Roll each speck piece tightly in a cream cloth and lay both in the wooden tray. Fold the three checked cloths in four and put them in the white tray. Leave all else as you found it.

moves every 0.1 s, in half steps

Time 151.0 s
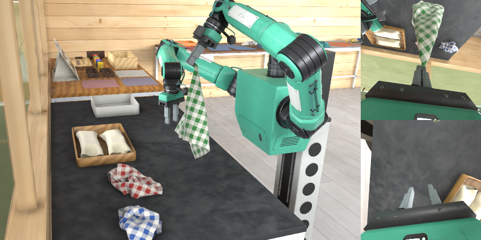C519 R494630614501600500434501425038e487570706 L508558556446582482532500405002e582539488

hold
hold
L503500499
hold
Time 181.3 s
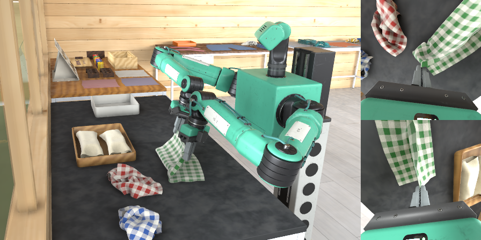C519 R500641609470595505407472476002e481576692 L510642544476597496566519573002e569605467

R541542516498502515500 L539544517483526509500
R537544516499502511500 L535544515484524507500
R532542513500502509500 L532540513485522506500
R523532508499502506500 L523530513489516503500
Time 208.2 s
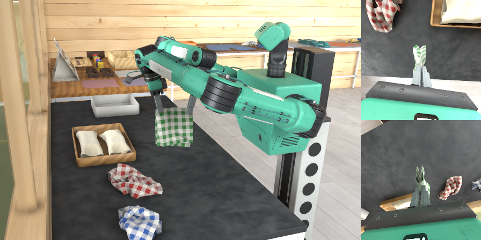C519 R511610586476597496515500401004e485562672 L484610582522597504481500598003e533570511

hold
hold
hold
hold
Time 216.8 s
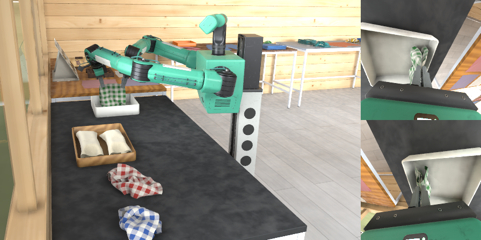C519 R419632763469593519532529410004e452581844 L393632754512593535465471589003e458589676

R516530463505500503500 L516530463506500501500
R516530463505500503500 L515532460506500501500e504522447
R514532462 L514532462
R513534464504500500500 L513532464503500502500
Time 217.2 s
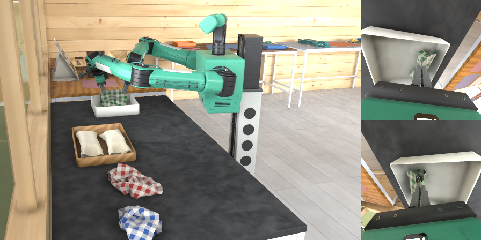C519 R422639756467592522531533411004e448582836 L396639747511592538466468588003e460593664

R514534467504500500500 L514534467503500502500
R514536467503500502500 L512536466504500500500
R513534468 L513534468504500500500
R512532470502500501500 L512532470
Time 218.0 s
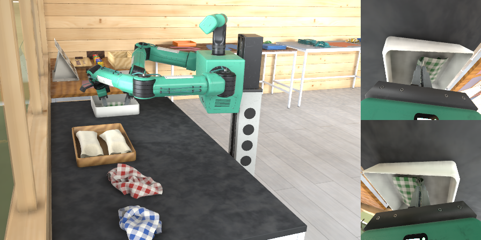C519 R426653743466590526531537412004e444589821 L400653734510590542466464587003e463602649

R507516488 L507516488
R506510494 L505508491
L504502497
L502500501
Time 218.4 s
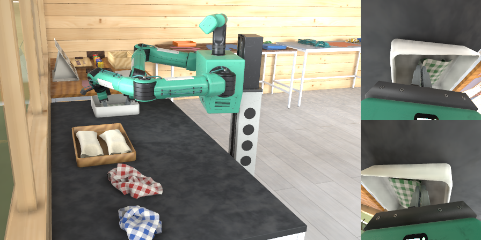C519 R427656741466590526531537412004e444590818 L401655732510590542466463587003e464603646

hold
hold
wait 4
R502496501
Re501492498
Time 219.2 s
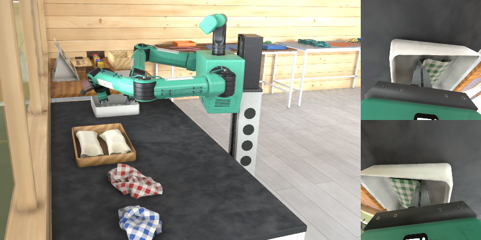C519 R427655742466590526531537412004e444590819 L400655733510590542466463587003e464604647

R502498501
hold
hold
R502500497498500499500 L503498495498498499500
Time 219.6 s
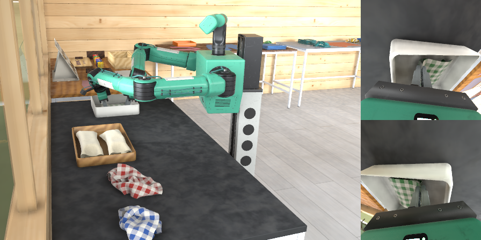C519 R427655741466590526531537412004e444589818 L401655733510590542466463587003e464604647

R505500491495500497500 L505500491497498498500
R509502484490500497500 L507502483490500497500
R509502480489500496500 L509502480489500496500
R508502482489500496500 L510500483489500496500
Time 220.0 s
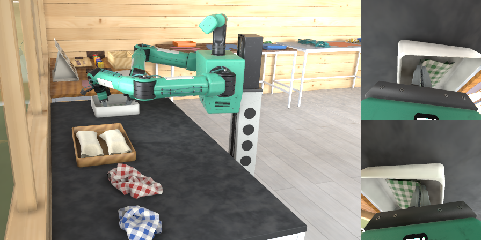C519 R428656738468593520531530410004e444591819 L402656729512592536465470589003e464602646

R505500487492500498500 L507500488492500498500
L504500493
R503500499 L501500498498500499500
R503500499
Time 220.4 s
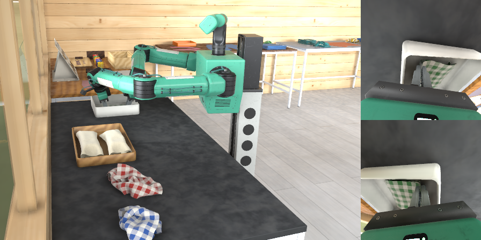C519 R428656737469593518531528409004e443592819 L402656728513593533465473590003e464602647

hold
L504498500500500500510
L503498502500500500503
R501498503498500499510 L501498503500500500509
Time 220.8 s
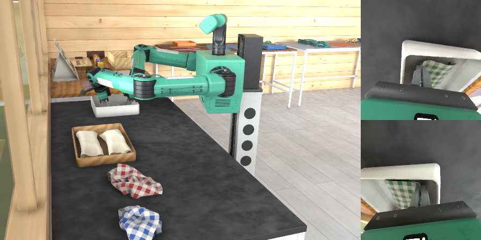C519 R428656737469593518531528409004e443592819 L402656728513593533465473590003e464602647

R501498507498500499509 L499498506e496492511
R499500511498500499510 L500498509499500502518e496492511
R499498511 L499494511e495498513
R499496511497500501512 L500496509498500499507
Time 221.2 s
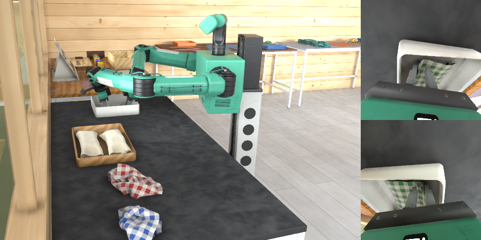C519 R428656739469594517532527409026e444592821 L401656730513594533465473590026e464600648

R499490506 L501492507
R500486504496500500503 L502486505497500498504
R503466499492500498500 L503464499492500498500
R504440497487500495503 L504440497486500497500
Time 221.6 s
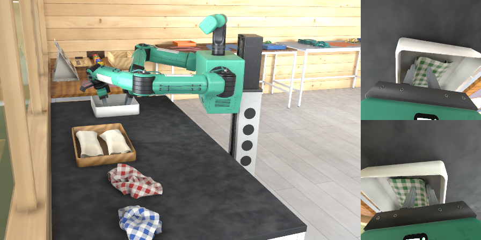C519 R427652739470595513532522408032e444591824 L401651730514595529465478591030e463598651

R505424496485500494500 L503426495484500496500
R505426496487500495500 L503426495486500497504e492452535
R506432497489500496500 L499430493489500496500e497456530
R509434496490500497503 L498432492490500497500e496460532
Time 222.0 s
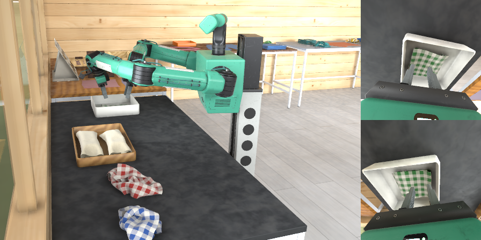C519 R428637738474596503533512406035e446585829 L401637729517597520464487592034e462588656

R514438496492500498500 L495438493490500497500e498468533
R515442497492500498500 L494442490492500498500e497472530
R512454500 L496454491495500497500e497480526
R509470500497500498500 L498470495
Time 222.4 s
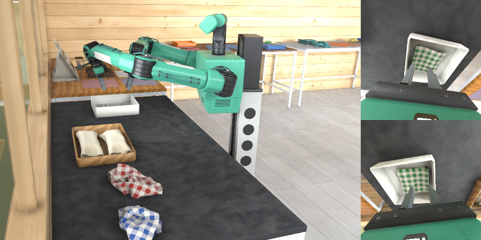C519 R431626738475597499533508406035e447581831 L400626727519597515464493593034e462582661

R505482498 L499484497498500499500
hold
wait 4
R503500499
hold
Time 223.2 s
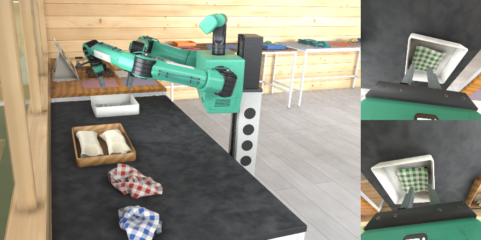C519 R431625738476597498533507406035e448580831 L399625727519597514464493593034e462581662

hold
hold
B500502500
B499506501
B498513502
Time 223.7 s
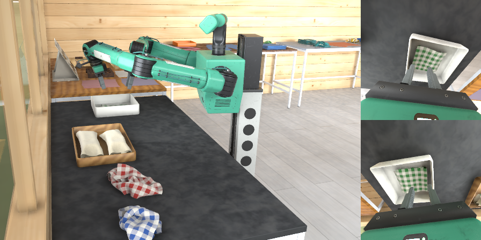C519 R431625736476597498533506406035e448580830 L400625726520597514464494593034e462581661

B498520503
B497526504
B496532506
B495539507
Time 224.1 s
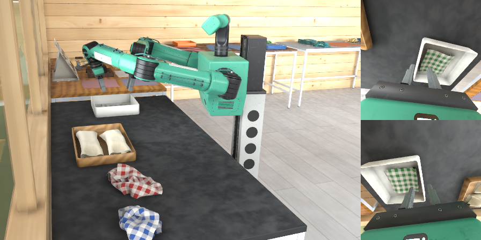C519 R434625723476597498534506406035e449580818 L403625712519597515462494592034e466581650

B495545508
B494550509
B493555510
B492559510
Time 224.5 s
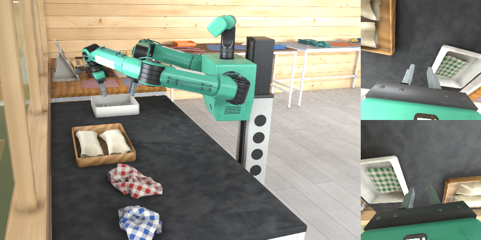C519 R440625699476597497537506407035e452580796 L409625686519597515460494591034e473581627

B492563510
B491567511
B491570512
B491572513
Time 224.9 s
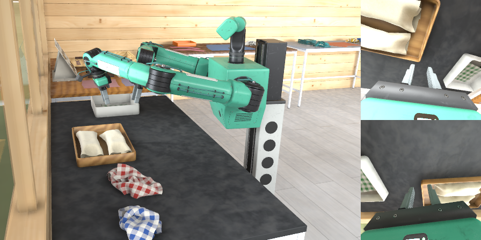C519 R449625667476597496540506409035e458580766 L418625654518597516457494590034e484581598

B491574513
B490575513
B490577513
B490576514
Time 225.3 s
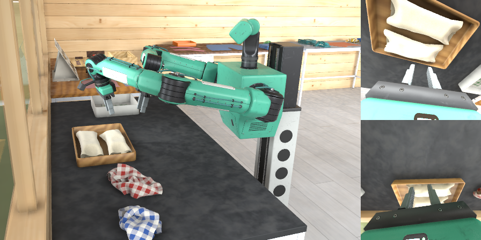C519 R460625632476597495543507410035e465580731 L430625618518597517454493588034e498581564

B490575514
B490574513
B491573512
B491571512
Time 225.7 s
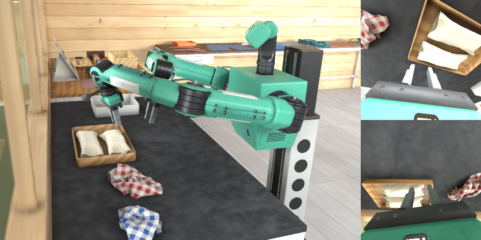C519 R473625598476597495547507412035e474580697 L443625582517597517450493587034e513581531

B491567512
B492564511
B493560510
B493556510
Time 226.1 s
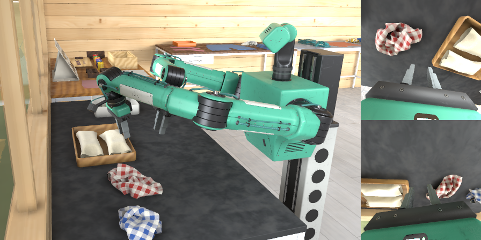C519 R484625569476597494549507413035e482580667 L455625553517597518448493585034e527581503

B493550509
B494546508
B495540507
B496534506
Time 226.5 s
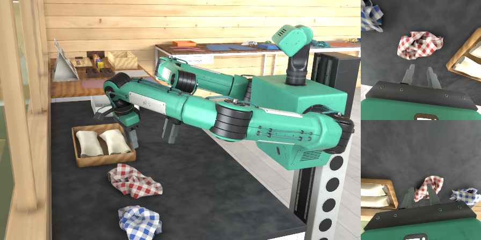C519 R492625551476597494551507414035e489580646 L463625534516597518446493584034e537581483

B497528505
B498521503
B498514502
B499508501
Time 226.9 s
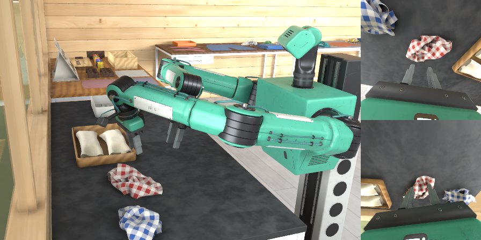C519 R496625541476597493552507415035e492580636 L467625524516597519445493583034e542581474

hold
hold
hold
R503498504498502499500 L504498497500496500500
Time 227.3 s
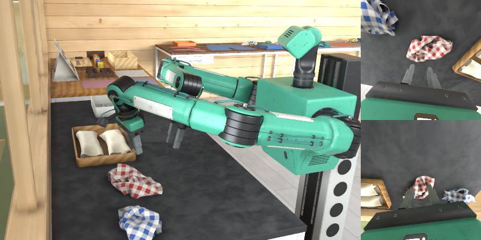C519 R496625541477597493552506415035e493580636 L467625524516597518445493583034e543581473

R506496506497504498500 L505498491498490499500
R505496512495510497500 L506498485497480498500
R506494517490514497500 L509498480497472496500
R506494522489516496500 L510498474497464496500
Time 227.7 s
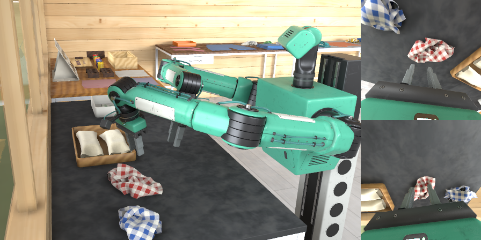C519 R497624544478597490545501411035e493581639 L468625520515597519432496573034e544581471

R508492523488518493500 L509498471496462495500
R508492523488518493500 L508496470496462495500e512492482
R508494523488518493500 L508496470496460495500
R508494523488518493500 L510496469497460496500
